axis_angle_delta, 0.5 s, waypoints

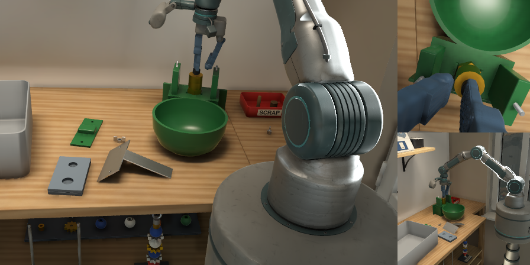R 636 284 188, 1 1 -100, -8 100 1, 14. Base. Camera -701 149 741, 86 8 -50, 14 -99 9

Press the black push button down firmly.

position: -0.2 0.0 -1.5; rotation: -0.65 0.74 0.17 0.2
base: 0.0 0.0 0.0
